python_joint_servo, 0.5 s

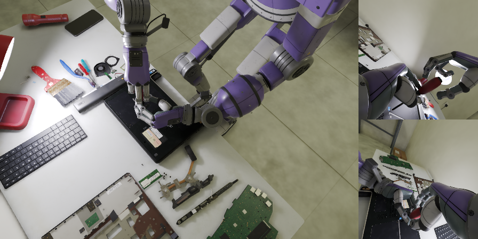R joints 74 41 -67 123 35 -61 21, 429 -14 155, 3 1 -100, 59 80 3, 40, tips 16 19 124, 24 75 125, 6 75 125, -10 41 65. L joints 22 3 -11 85 124 -36 -42, 439 -15 107, 21 -98 -2, -98 -21 -5, 10, tips 16 -30 125, 21 -54 125, 4 -55 125, -10 -35 99. Torso joints 231. Base. Camera 655 340 788, -35 -30 -89, -76 65 8
right.servo_j([1.297, 0.709, -1.173, 2.150, 0.615, -1.058, 0.359])
right.gripper.move(0.040)
right.move_thumb(0.016, 0.019, 0.124)
right.move_index(0.024, 0.075, 0.125)
right.move_middle(0.006, 0.075, 0.125)
right.move_ring(-0.010, 0.041, 0.065)
left.servo_j([0.387, 0.061, -0.195, 1.484, 2.168, -0.631, -0.735])
left.gripper.move(0.010)
left.move_thumb(0.016, -0.030, 0.125)
left.move_index(0.021, -0.054, 0.125)
left.move_middle(0.004, -0.055, 0.125)
left.move_ring(-0.010, -0.035, 0.099)
torso.move(0.231)
base.move(0.000, 0.000, 0.000)

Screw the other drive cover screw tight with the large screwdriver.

right.servo_j([1.637, 0.636, -1.369, 1.771, 1.598, -1.066, -1.009])
right.move_thumb(0.015, 0.019, 0.124)
right.move_middle(0.006, 0.074, 0.125)
left.move_thumb(0.015, -0.030, 0.125)
left.move_ring(-0.010, -0.035, 0.100)
